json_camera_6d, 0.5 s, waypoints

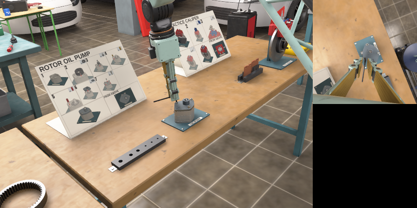R 67 -42 1192, 19 85 49, 24 44 -86, 20. Base. Camera 644, -6 -88 -47
{"arm": {"position": [0.067, -0.042, 1.192], "rotation": [0.953, -0.277, 0.120, 0.238, 0.443, -0.864], "gripper": 0.020}, "base": [0.000, 0.000, 0.000]}

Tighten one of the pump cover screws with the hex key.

{"arm": {"position": [0.067, -0.042, 1.191], "rotation": [0.951, -0.280, 0.127, 0.246, 0.442, -0.863], "gripper": 0.000}, "base": [0.000, 0.000, 0.000]}
